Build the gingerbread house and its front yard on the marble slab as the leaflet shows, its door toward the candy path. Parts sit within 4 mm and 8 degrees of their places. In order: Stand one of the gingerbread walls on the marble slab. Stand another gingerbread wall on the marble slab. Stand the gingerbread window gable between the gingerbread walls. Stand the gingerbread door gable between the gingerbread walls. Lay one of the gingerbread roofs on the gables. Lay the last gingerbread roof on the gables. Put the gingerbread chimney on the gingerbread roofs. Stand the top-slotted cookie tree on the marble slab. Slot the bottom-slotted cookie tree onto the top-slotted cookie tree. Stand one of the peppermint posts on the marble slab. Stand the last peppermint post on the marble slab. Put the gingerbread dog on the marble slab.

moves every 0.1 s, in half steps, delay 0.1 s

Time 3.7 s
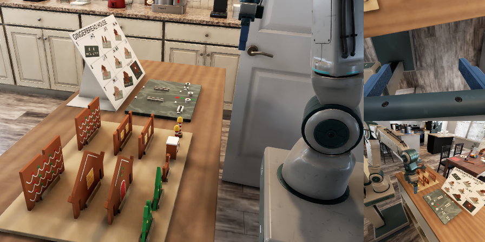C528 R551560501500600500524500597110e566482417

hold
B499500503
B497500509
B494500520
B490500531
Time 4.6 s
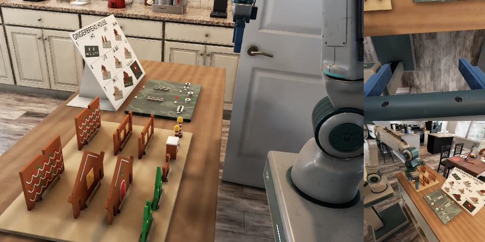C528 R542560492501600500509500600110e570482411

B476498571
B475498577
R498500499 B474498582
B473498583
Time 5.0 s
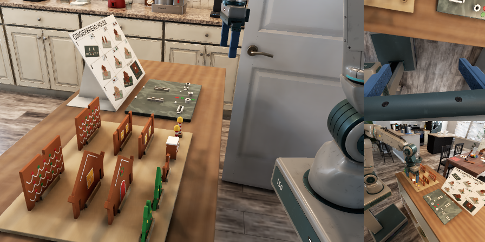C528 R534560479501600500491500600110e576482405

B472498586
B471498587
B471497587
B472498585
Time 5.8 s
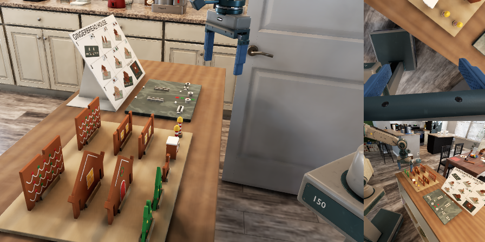C528 R527560441501600500446500584110e597482394

B481498558
B484499550
R500500500 B486499541
B489499532
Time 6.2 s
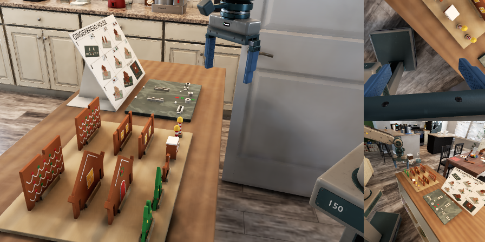C528 R528560427501600500433500574110e607482393

R500500503 B493499523
R499500502 B496499512
B496499500
B489499486
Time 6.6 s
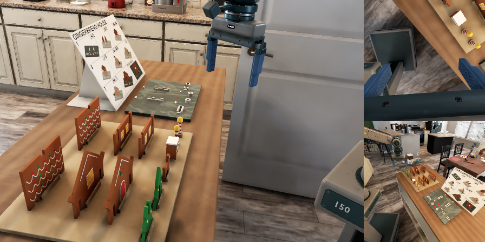C528 R529560424501600500429500571110e610482393

B478500469
R502500504 B466501450
R504498508 B456502434
B449503425
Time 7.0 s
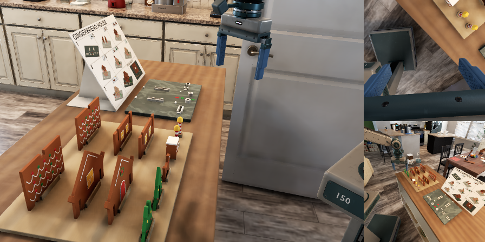C528 R540560444501600500437500578110e617482405

B445504419
R502500501 B444504417
B446504421
B451504430
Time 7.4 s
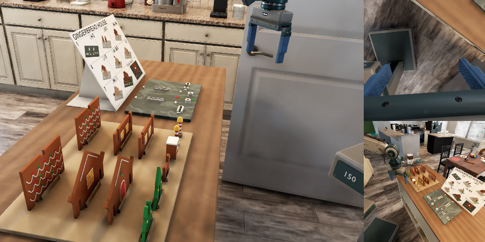C528 R567560480501600500456500590110e633482425

B459503441
R497500498 B469502457
B482501475
R495500496
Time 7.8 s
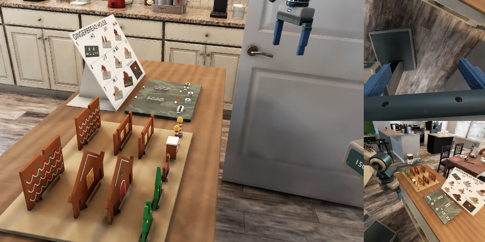C528 R587560499500600500468500595110e645482435

R496500495
hold
hold
hold
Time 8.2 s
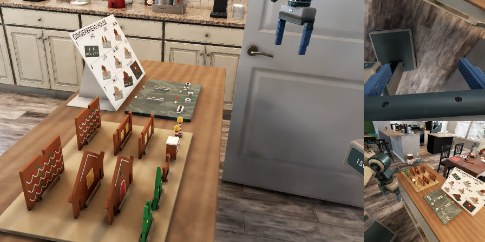C528 R587560498500600500468500595110e645482435

hold
hold
hold
hold
B505500495
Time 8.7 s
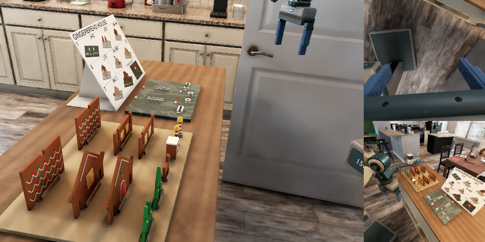C528 R587560498501600500468500595110e645482435

B515500483
B529499468
B542498453
R499502502 B553497441
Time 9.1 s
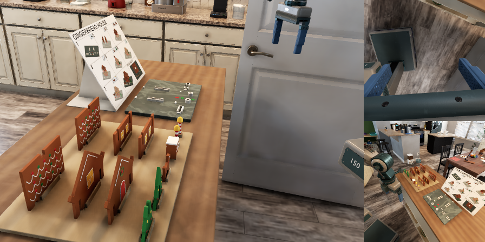C528 R582560502500600500475500597110e636482435

B561496434
B566496429
R499500502 B568495427
B567495427
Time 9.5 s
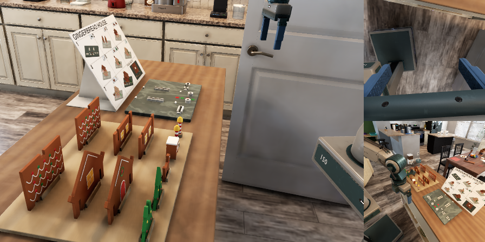C528 R572560514501600500494500600110e611482438

B564495430
B558496440
B549497450
B538498462
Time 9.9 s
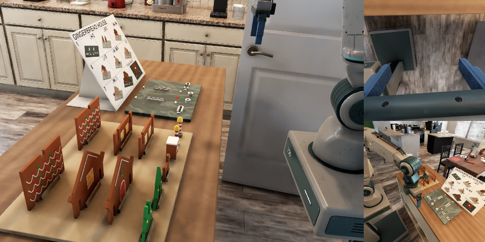C528 R564560527501600500512500599110e589482445

R501498498 B525499475
B511499489
hold
hold
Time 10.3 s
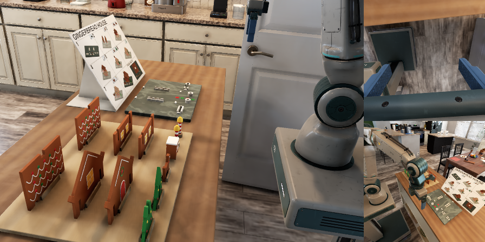C528 R562560530501600500517500599110e584482447

R500500500
hold
hold
hold
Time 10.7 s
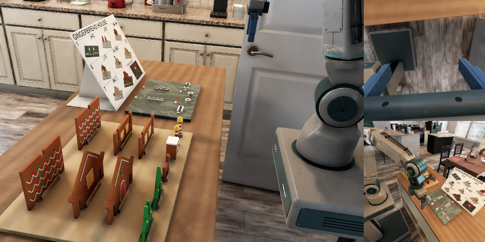C528 R562560530501600500517500599110e584482447

R486506485500506500460 B500500500
R468512469500514500460
R447518448500522500460
R435522434500530500465
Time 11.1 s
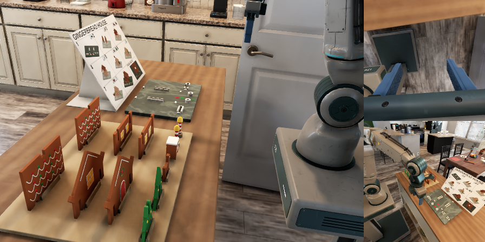C528 R558562526501600500523500597070e585481446

R428526426500536500500
R428526426499538502500
R428526429499538502500
R432524431499538502500
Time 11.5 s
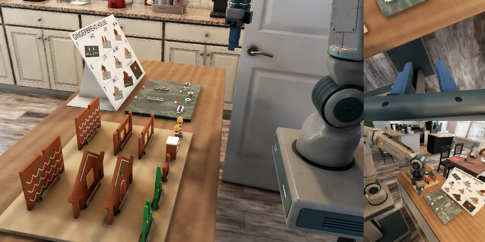C528 R543567511500600500546500589037e588480441

R433524432500540500500
R435524434500540500500
R436524435497538500500
R438522436499538502500
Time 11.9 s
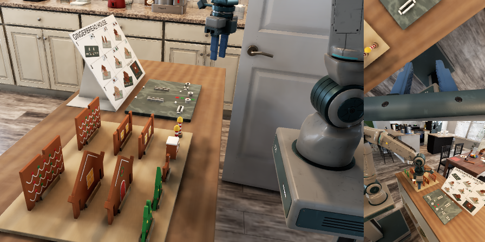C528 R528573496501600500571500571037e585480439

R437522438499538502500
R437524438500540500500
R437524438500540500500
R435522436499538502500e458510473
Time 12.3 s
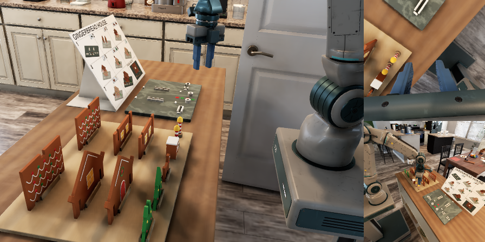C528 R515578484501600500588499548037e579482435

R436522435499538502500
R436524435500538500500
R435524434500538500500
R433524432499538502500
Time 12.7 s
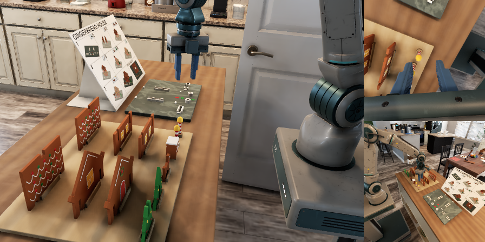C528 R502582471500600500597500523037e569485429

R430526430499538502500
R428526429500538500500
R427530428500538500500
R432534431499534502500
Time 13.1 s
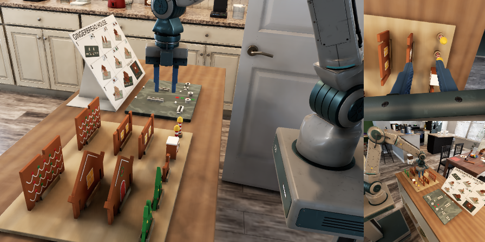C528 R487588456500600500600500496037e558490421

R448536449499526502500
R468534469500516500500
R486522485500508500500
hold
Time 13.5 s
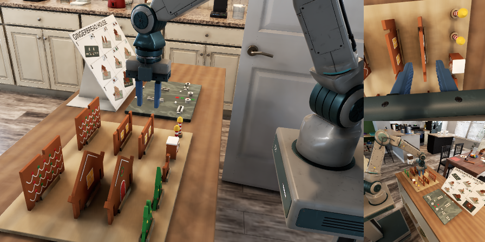C528 R479594449501600500599499483037e551495416

R500500500
hold
R499502502
R500518500
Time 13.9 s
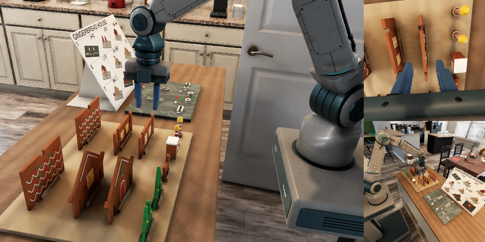C528 R479595448500600500598500483037e551495416

R500536503
R500554503
R499564504
R499568502
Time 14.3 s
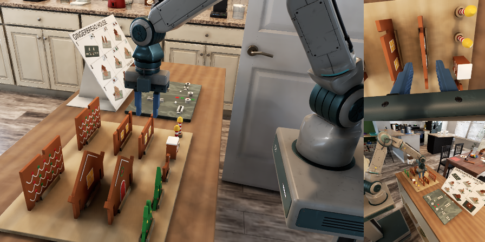C528 R479604449500600500598500483037e546499416

R499566502502500501486
R500554500
R502538501
R499520502
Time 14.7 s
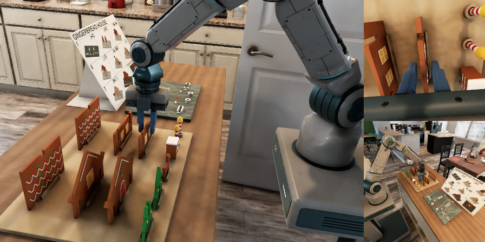C528 R479615449500600501599500483023e541503416

hold
R500500500
R500498500500500500477
hold
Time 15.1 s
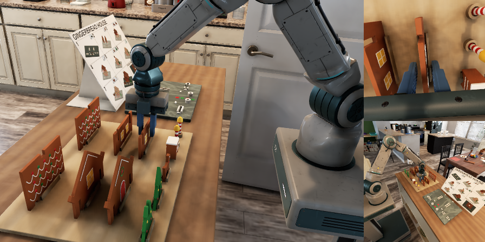C528 R479617449500600501599500483022e540503416

hold
hold
R500498500
R500482500e508496493
R502466504500498500500
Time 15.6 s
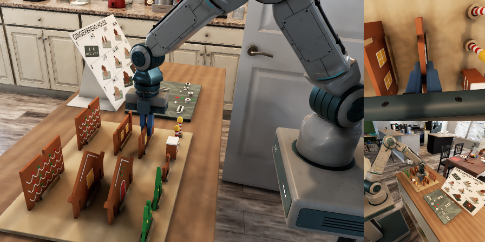C528 R479616449500600501598500483006e540503416

R502458527500488500500
R502462557500478500500
R504474585498470499500
R507486598498464499500
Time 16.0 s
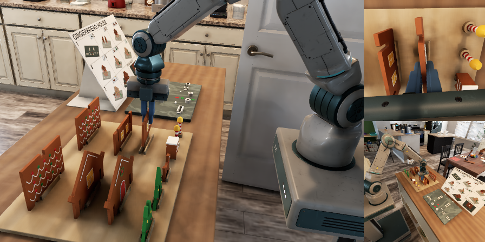C528 R480608459500600500600500496006e543500421

R506494599500460500500
R505496596500460500500
R505498594500460500500
R506498592500462500500
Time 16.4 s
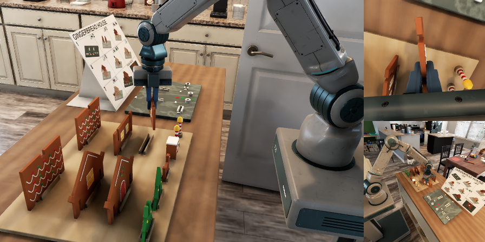C528 R481607476501600500598500520006e541501431

R506498589500460500500
R505496586499460502500
R506498585498460499500
R506498585498462499500
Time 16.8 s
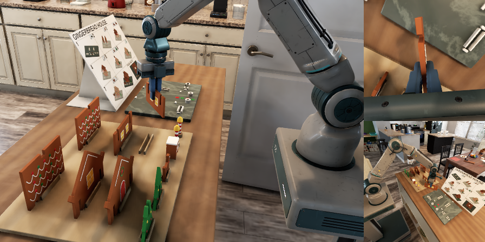C528 R482607497501600499587500550006e539504446

R504498585500462500500
R504496585500460500500
R505498586500460500500
R505498586500460500500
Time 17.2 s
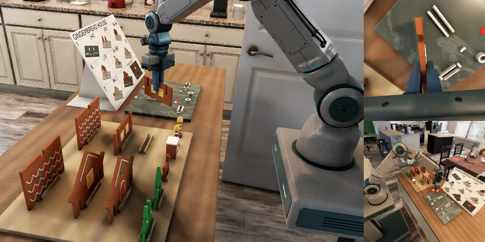C528 R483606514502600498569500572006e538509458

R507498588500460500500e494532555
R507496590501460498500
R505496594501462498500
R505498596500462500500
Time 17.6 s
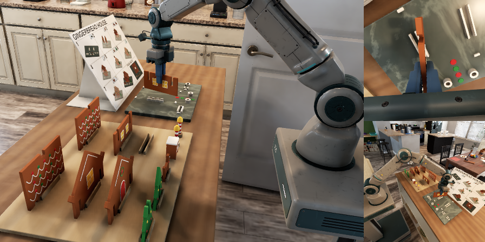C528 R485606532503600499546499589006e537516470

R507502600500462500500
R507506600500462500500
R504516578500470500500
R503524550500482500500
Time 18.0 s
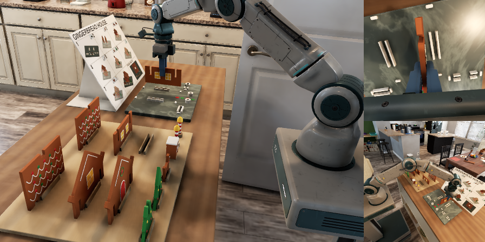C528 R486607550504600499525500597006e537524482

R500518523503492500500
hold
hold
R501500498500500500500
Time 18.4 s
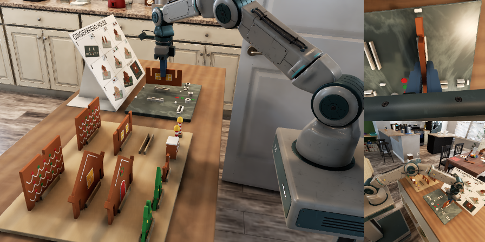C528 R486610555504600500519499598006e537530487

hold
R497504498
R494508495498500499500
R495514496
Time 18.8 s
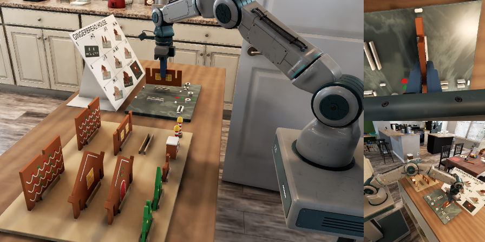C528 R486611554504600500519499598006e537531487

R498514499
R500514500
R498516499
R496512499
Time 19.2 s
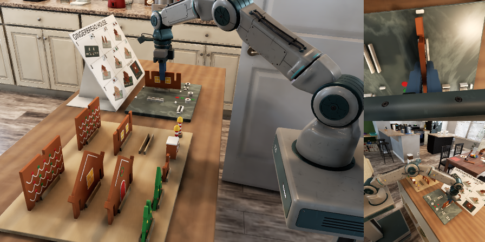C528 R486614554505600499519500598006e536532487

R494504501
R494502501500500503500
R500504500501500506500
R503506500501500506500
